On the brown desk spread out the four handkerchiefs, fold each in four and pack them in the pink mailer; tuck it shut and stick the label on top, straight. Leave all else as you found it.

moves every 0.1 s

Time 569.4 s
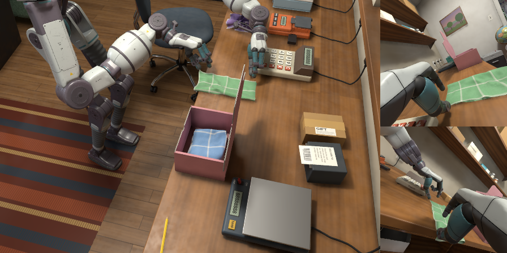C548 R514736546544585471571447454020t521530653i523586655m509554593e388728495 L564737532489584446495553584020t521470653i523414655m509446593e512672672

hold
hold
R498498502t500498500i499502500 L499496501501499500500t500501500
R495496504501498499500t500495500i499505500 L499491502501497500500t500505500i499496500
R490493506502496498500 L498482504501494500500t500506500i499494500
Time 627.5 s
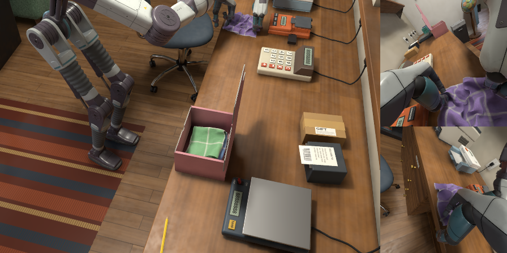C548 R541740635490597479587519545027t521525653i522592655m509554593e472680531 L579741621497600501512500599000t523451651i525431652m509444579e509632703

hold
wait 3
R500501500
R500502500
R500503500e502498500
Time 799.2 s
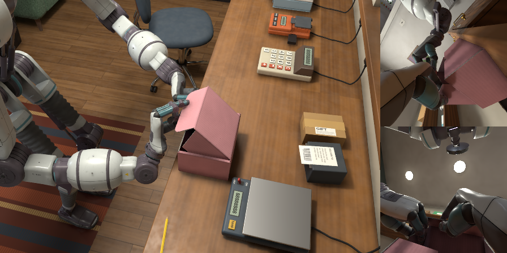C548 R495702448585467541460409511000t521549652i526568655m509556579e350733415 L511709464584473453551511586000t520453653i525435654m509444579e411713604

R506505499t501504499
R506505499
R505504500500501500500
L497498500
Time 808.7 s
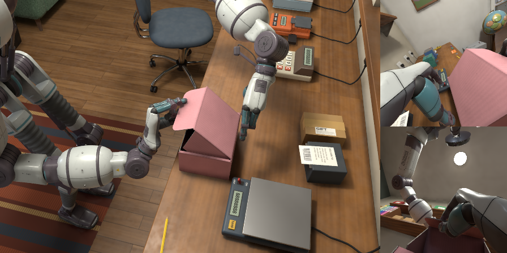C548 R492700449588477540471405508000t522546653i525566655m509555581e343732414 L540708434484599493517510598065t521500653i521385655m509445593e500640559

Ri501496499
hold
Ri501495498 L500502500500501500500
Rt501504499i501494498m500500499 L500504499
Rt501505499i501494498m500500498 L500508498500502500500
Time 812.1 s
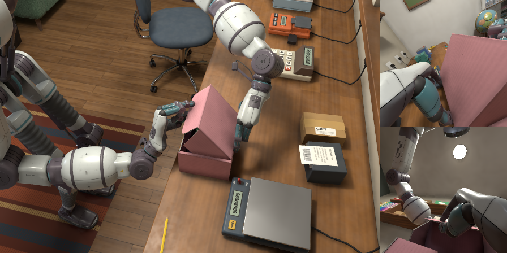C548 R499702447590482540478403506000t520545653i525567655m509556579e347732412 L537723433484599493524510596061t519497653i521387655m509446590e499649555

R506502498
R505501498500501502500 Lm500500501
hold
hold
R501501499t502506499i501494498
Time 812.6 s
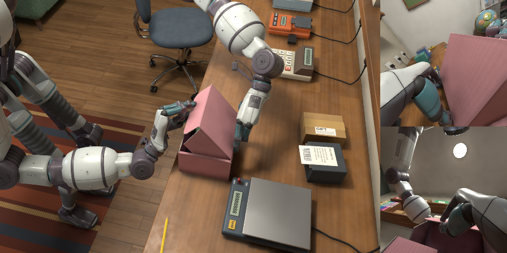C548 R500702447590483540479402506000t520544653i525568655m509556579e347732412 L537723433484599493525510596061t519498653i521386655m509446591e499649555

R500501500t501502499i500498499
R499500500t500500499i500501500
R498500500t500499500
R497499500
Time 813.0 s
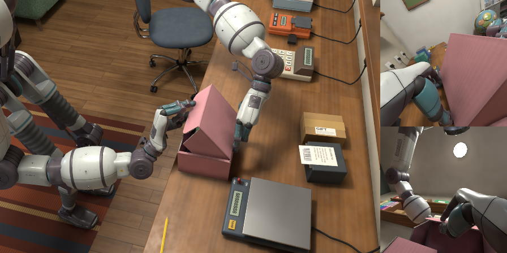C548 R499702447590484540479402506000t520543653i525570655m509556579e346732412 L537723433484598493525510596062t520498653i521386655m509446591e499649555

R497499500t500499500i500500499
Rt500497500i499502499
Rt501494500i499507499m500500502
R500500500t501493500i499510499m500501505 Li500499500
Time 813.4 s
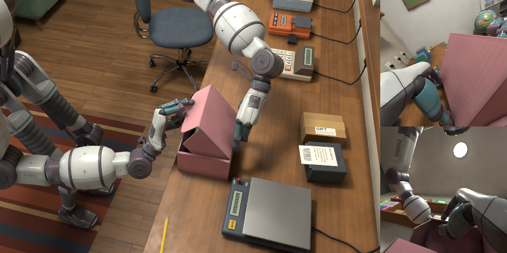C548 R498701447590484540480402506007t520539653i524576654m509556580e345732412 L537723433484598493525510596062t520498653i521386655m509446591e499649555

Rt501496500i499509500m500499505
Rt501499500i499506500m500499509 L500500500
Ri499502500m500500505
Rm500501504
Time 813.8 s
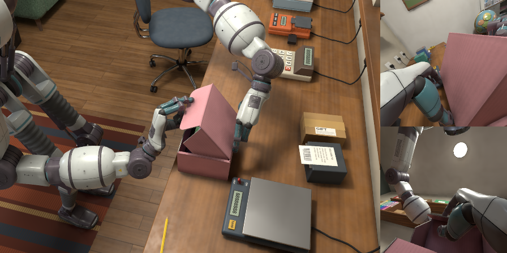C548 R498701447590484540480402506013t521536653i523585655m509555588e345732412 L537723433484598493525510596062t520498653i521385655m509446591e499649555

R500501500i500497500m500500504
R497500500501500501500i500496500m500500504
R492500499502500503500t500495500i499500500m499500505
R487499498502499505500t500492500i499504499m499499504
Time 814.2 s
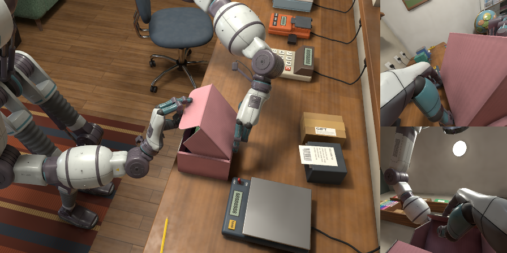C548 R496701447591486539483402504016t521534653i522586655m508555593e343732412 L537723433484598493525511596062t521498653i521385655m509446591e499649555

R483498497502499507500t500492500i499505499m500499501
R482497497503500510500
R483496498503500512500i499501500
R487495499503500512500t500496500i499504500m500500499
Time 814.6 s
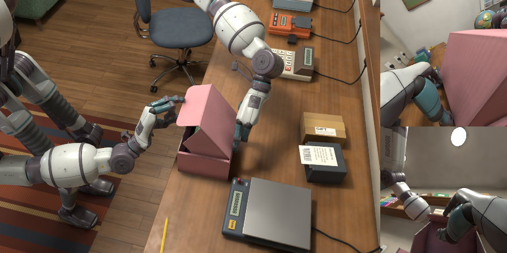C548 R489700446592498540498400500024t521528653i522591654m509554594e332730409 L537723433484598493525511596063t521499653i521385655m509446591e499649555

R492494499503501512500t500493500i499508499
R497493498502502512500t500491500i499510499
R500491498502503512500i499508499
R501489498502503512500i499504500
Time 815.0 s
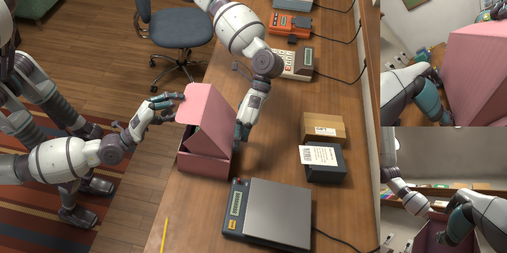C548 R488698445592513537515401496039t521519653i521602653m509554593e325728406 L537723433484598493525511596063t521499653i521385655m509446591e499649555

R500487498502503512500i500498501
R501486498502503512500i501496501
R502485499502503512500
R503485499502503512500
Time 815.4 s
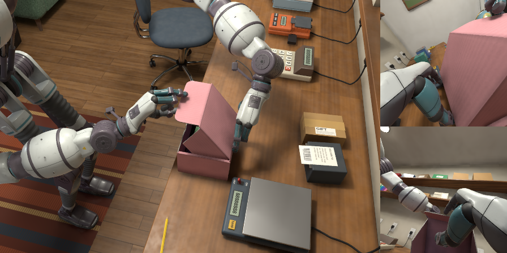C548 R488692444589528535533406492038t521518653i521599654m509554593e324726403 L537723433484598493525511596063t521499653i521385655m509446591e499649555

R503485499502503512500t500498500i500501500
R503487499502503512500t500494500i500505500
R503488499502504512500t500493500i500506500
R504489498501504512500i500505500
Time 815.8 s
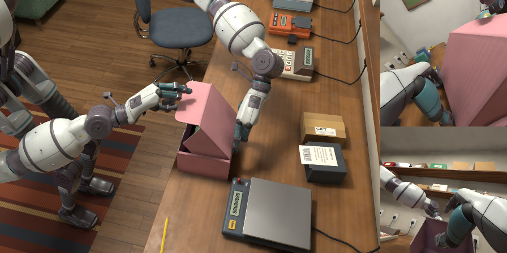C548 R490688444585543532548413487046t521512653i521604654m509554593e327726400 L537723433484598493525510596063t521499653i521385655m509446591e499649555

R506489498499504512500
R508489498499504512500
R509489498499504512500e528501491
R510489498499504512500e532500491
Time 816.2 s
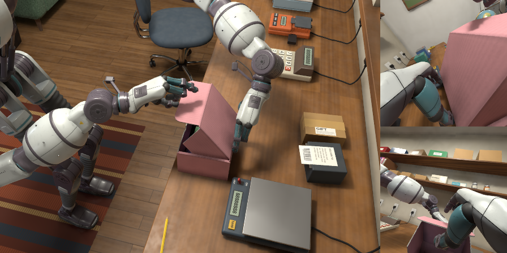C548 R493684443578557527562423485048t521511653i521605654m509554593e337727396 L537723433484598493525510596063t521499653i521385655m509446591e499649555

R511490497499504512500e535501493
R511491497499504512500
R511492497499504512500
R512493498499504512500
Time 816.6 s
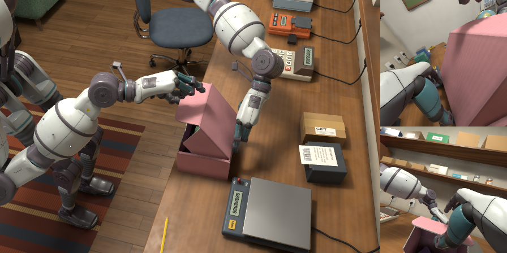C548 R497681441568570522573435481048t521511653i521605654m509554593e352727395 L537723433484598494525510596063t521499653i521385655m509446591e499649555

R511496498499504512500
R511497498498503513500t500499500i500501500
R511498498498503513500
R511500498497503512500
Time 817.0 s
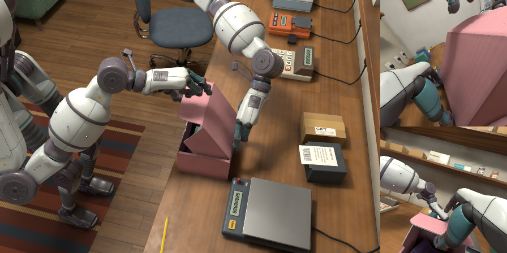C548 R501681440555581518583449478050t521510653i521606654m509554593e369726395 L537723433484598493525510596063t521499653i521385655m509446591e499648555

R511502499497503512500
R511503499497503512500
R511504499497503513500
R510505499497502512500
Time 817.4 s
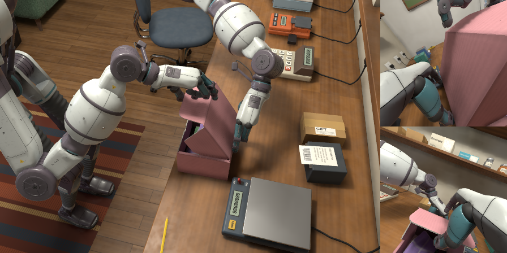C548 R505683440540591513590463477050t521510653i521606654m509554593e384723396 L537723433484598493525510596063t521499653i521385655m509446591e499649555

R509505498497502510500
R506504499498502507500
R503503500499501504500
R502501500499500502500e505497497
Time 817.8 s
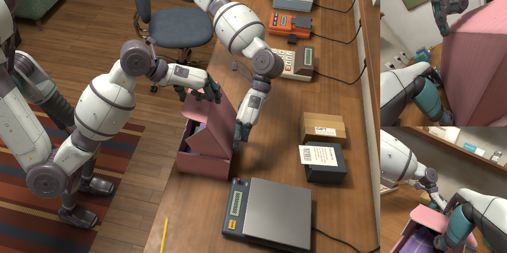C548 R507685439532594510593471476050t521510653i521606654m509554593e392720397 L537723433484598493525510596063t521499653i521385655m509446591e499649555

Re503498496
R500500499
hold
Rt500501500i500499500
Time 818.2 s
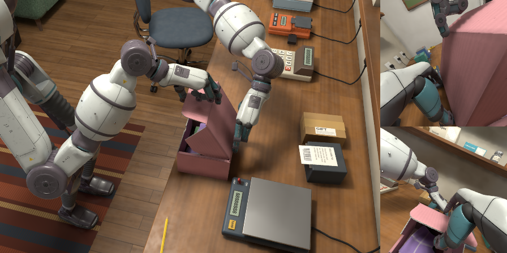C548 R507685439532594510593471476050t521510653i521606654m509554593e393720396 L537723433484598493525510596063t521499653i521385655m509446591e499649555

R499499501
R497497501501500500500
R495494501
R493491501502500500500t500502500i500499500
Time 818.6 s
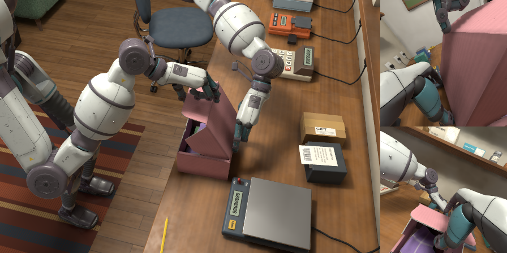C548 R505683439532594511593471476049t521510653i521605654m509554593e393720396 L537723433484598493525511596063t521499653i521385655m509446591e499649555

R492487502503500501500
R492485502503499501500t500501500
R494483501503499501500
R496482500t500501500i500499500
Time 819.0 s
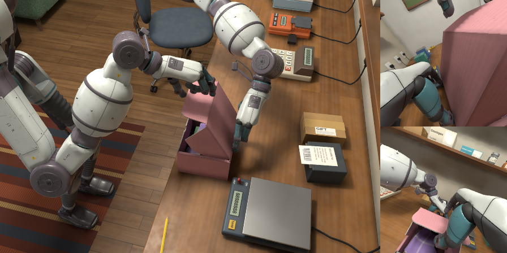C548 R502676440531594516593473475047t521512653i521605654m509554593e396719397 L537723433484598493525511596063t521499653i521385655m509446591e499649555

R500482499501500501500
R505484499500500501500i500498500
R511488499498501501500t500503500i500497500
R515493498497501501500t500507500i500494500m500500497
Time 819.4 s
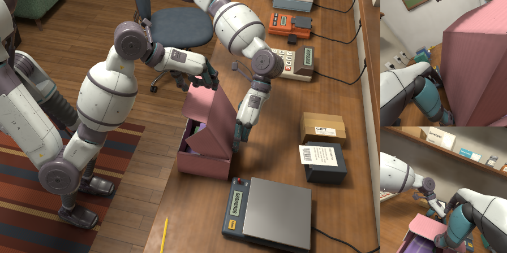C548 R505670440530594514593474475044t521514653i521602654m509554593e403716397 L537723433484598493525510596063t521499653i521385655m509446591e499649555

R515500498497501501500t500501500i500499500m500501500
R512505498497501500500i500502500m500500501
R508506499
R505505499499500500500i500501500 Lt500501500i500499500m500500502
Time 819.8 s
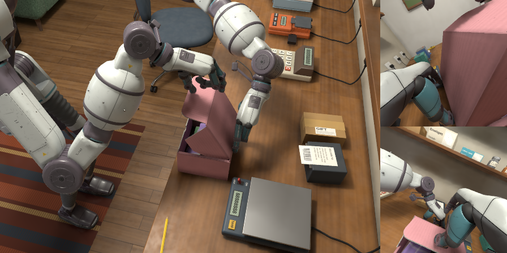C548 R510672439529595511593474475043t521514653i521602654m509554593e406714397 L537723433484598493525510596063t521499653i521385655m509446591e499649555

R503503499
hold
R500500500
hold
R500500500
R500501500
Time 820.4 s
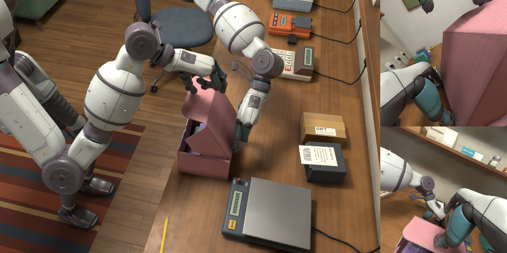C548 R510672439529595511593474475043t521514653i521602654m509554593e406714397 L537723433484598493525511596064t521500653i521384655m509446593e499649555

R500502500
R499504500
R499505501
R498507501
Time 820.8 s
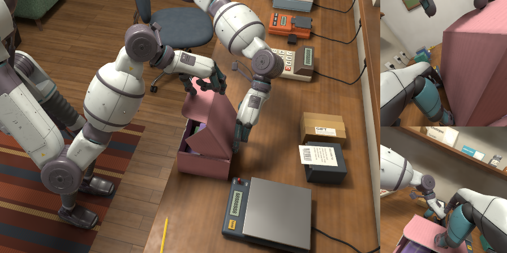C548 R510674439529595511593474475043t521514653i521602654m509554593e405715397 L537723433484598493525511596064t521500653i521384655m509446593e499649555

R498507501
R498508500
R499508500
R499509501
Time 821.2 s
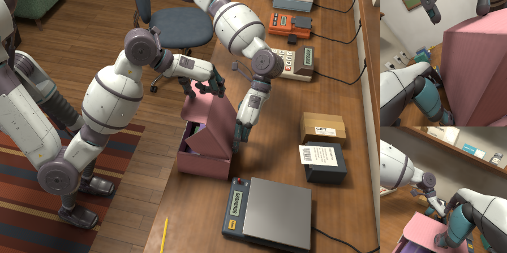C548 R509678439529595511593474475043t521514653i521602654m509554593e402716397 L537723433484598493525511596064t521500653i521384655m509446593e499649555

R499508501t500501500i500498500
R499508501t500504500i500496500m500500499
R499508500499500499500t501509500i501492500m500500496
R499509500499500498500t500501500i500500501m500501500
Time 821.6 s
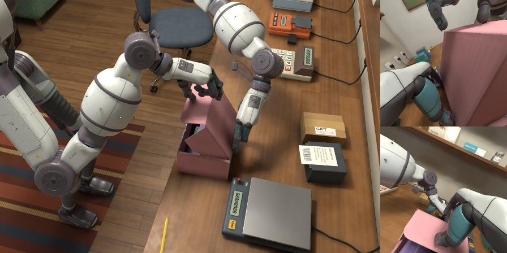C548 R509681439530595510593473475036t522519653i522596655m509554591e399718397 L537723433484598493525511596064t521500653i521384655m509446593e499649555

R499509500499500497500i500503500m500500501
R499509500500500497500t500496500m500500502
R499509500500500497500t500501500i500498499
R499509500499500497500t500504500i500495500
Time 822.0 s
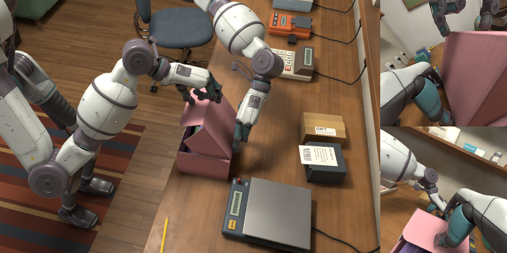C548 R508684439533594509592470475040t521516653i522598654m509554593e394720397 L537723433484598493525511596064t521500653i521384655m509446593e499649555

R499508500499500497500t500509500i500492500m500500497
R500509500t500513499i501489499m500499496
R501509500500500498500t500501500i500502500m500500501
R501509500t500497500
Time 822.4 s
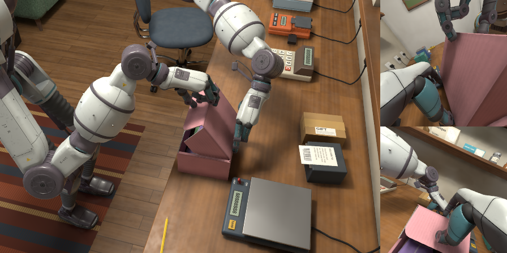C548 R508688439536593509591467476032t522521653i522593654m509554591e390721397 L537723433484598493525511596064t521500653i521384655m509446593e499649555

R500509500t500495500 Lt501501500
R500508500t500497500
R501507500 Li501499500
R501505500
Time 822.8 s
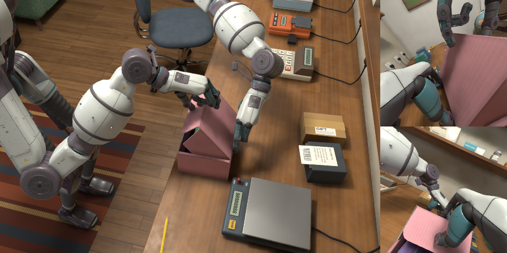C548 R508690439536593509591467476039t522516653i522597655m509554593e387722397 L537723433484598493525511596065t521500653i521384655m509446593e499649555

Rt500501500
R501502500t500502500
hold
Rt500503500 Lt501500500
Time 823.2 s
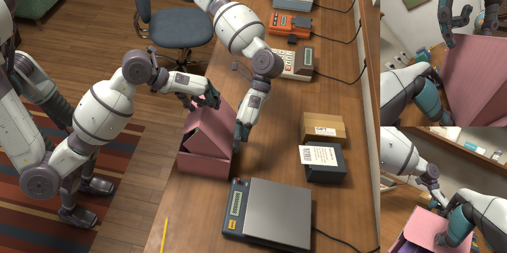C548 R508691439536593509591467476038t521517653i522597655m509554593e386723397 L537723433484598493525510596065t521500653i521384655m509446593e499649555

hold
R500501500499500499500t500503500i500498500
R500501500499500498500t500506500i500496500
R499502501499500497500i500496500 Lt502501500
R498503501499500495500
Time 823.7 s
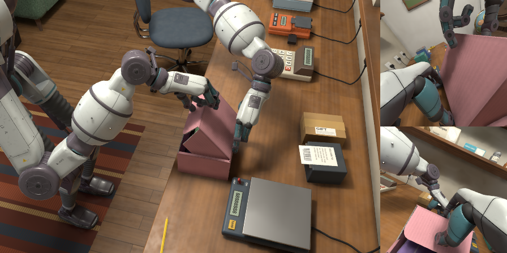C548 R508691439538592508591465476035t521519653i522593655m509554593e385723397 L537723433484598493525511596065t521500653i521384655m509446593e499649555

R497505501499500493500t500505500
R496507501498500492500t500503500i500497500
R496508501498500491500t501505499i501494499m500500497
R496508501498500491500m500499496
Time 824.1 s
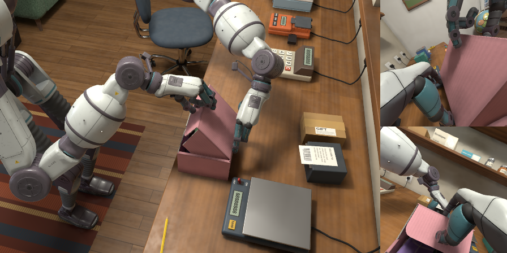C548 R507693440547588505586455477029t521523653i522590654m509554592e377725397 L537723433484598493525511596065t521500653i521384655m509446593e499649555

R495508501498500490500t501505500i501495500m500500496
R495509501497500490500i500497500m500500496
R495510502497500490500t500502500e471504500
R495510502498500491500t500504500i500496500m500500497
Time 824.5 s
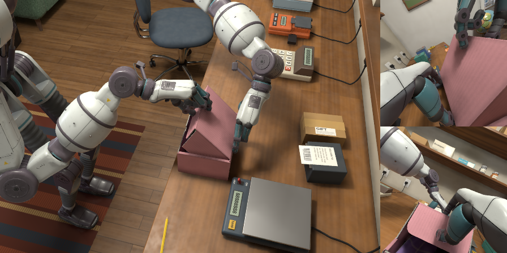C548 R505696440558581502580443479023t522527653i523586654m509554587e365727397 L537723433484598493525511596065t521500653i521384655m509446593e499649555

R495510502498500491500i500496500
R495510501498500490500m500501497
R496511501498499490500t500502500i500498500
R496511501498499491500t500501500i500499500m500500501
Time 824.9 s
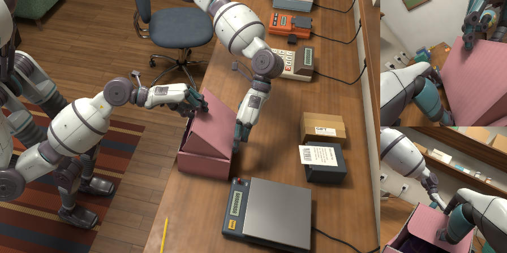C548 R503699440568573500572433481022t521528653i523585655m509555583e354729400 L537723433484598493525511596065t521500653i521384655m509446593e499649555

R497510501498500493500t500499500i500500499
R498508501499500495500i500501500m500499503
R499505501499500497500m500500503
Rt500499500m500500503
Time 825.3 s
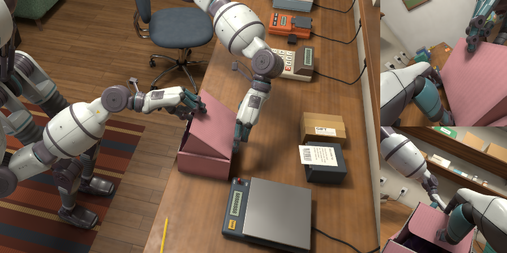C548 R502701441573568498567428483023t521527653i522587655m509554586e347730403 L537723433484598493525511596065t521500653i521384655m509446593e499649555

R501501500500500499500m500500503
Rt500499500 Lt501500499
Rm500500502
Rm500500501
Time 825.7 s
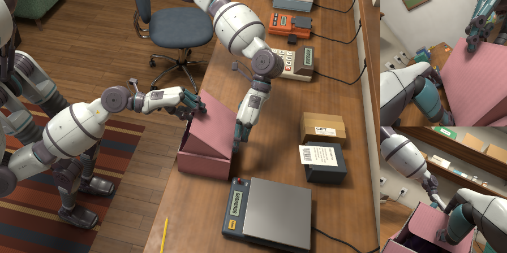C548 R502701441574567498566427483024t521526653i522587655m509554590e347730403 L537723433484598493525511596065t521500652i521384655m509446593e499649555

R501502500i500499500m500500499 Lt501500500
R500504500500500499500i500501500m500500499
R499506500500500497500 Lt501500501
R498508501500501496500
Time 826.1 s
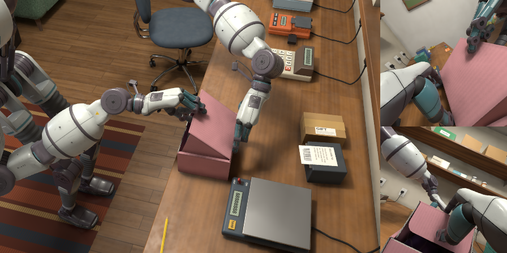C548 R502703441575566498565426483025t521526653i522589655m509554589e345730404 L537723433484598493525511596065t521500653i521384655m509446593e499649555

R497509501499501495500i500499500
R496510501499500495500
R497510501499500495500i500498500
R497510501499500495500i500497500
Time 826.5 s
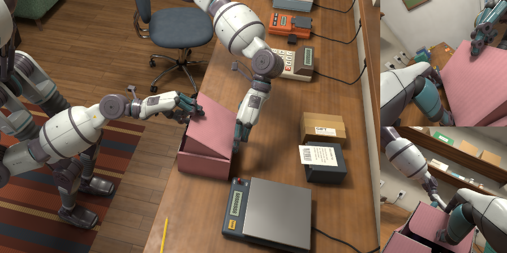C548 R500706441580561497559421484025t521526653i522589655m509554589e338731411 L537723433484598494525510596065t521500653i521384655m509446593e499649555

R498509501499500495500
R498508501499500496500t500501500
R499505500e493501509
R500504500i500497499e496500504
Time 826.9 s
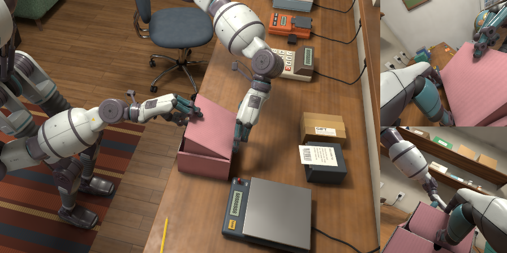C548 R499708441582557496556418485025t521525653i522589655m509554589e334732417 L537723433484598493525510596065t521500653i521384655m509446593e499649555

R501503500500500499500e498500503
hold
Rt501502500i501497499
R501500500
Rt501500500i500498500
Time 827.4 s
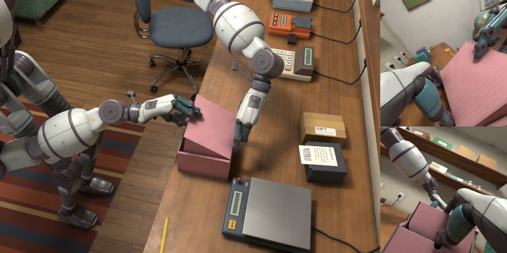C548 R499708441582556496555418485025t521525653i523588654m509554589e333732417 L537723433484598493525510596065t521500653i521384655m509446593e499649555

R499501500500500501500i500499500
R498501501500500502500t501499500i499500500 Li500500499
R498501501500500504500i500500499
R497501500501500506500i500499500
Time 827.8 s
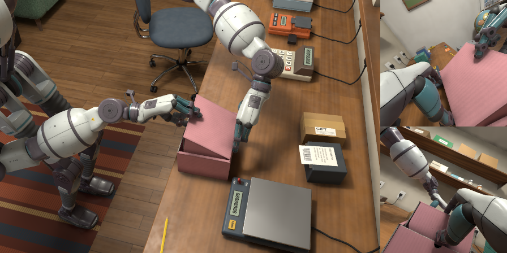C548 R499709442581559496558420485027t521524653i522590654m509554589e334731415 L537723433484598494525510596065t521500653i521384654m509446593e499649555

R497502500502500508500i500499500
R497503500502500509500t500499500 Li500500501
R498502500502500509500
R498502500502500510500
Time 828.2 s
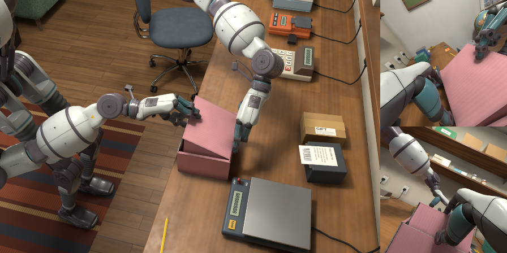C548 R497710442573568498567428482029t522523653i522591655m509554589e338730407 L537723433484598494525510596065t522500653i521384654m509446593e499648555

R498502500502500510500t500501500
R498502500502500510500e516497485
R499503500503500509500i501497500 Lt500499500
R499503500503500509500
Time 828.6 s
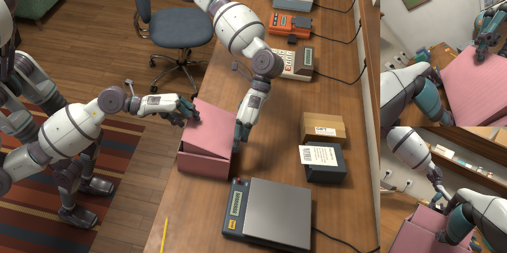C548 R496711442563578501576438480028t522524653i522591655m509554589e344729401 L537723433484598494525510596065t522500653i521384655m509446593e499649555

R499503500502500510500
R498503500502500510500 Lt500501500
R499503500502500509500i500497500 Lt500501500
R499503501502500507500
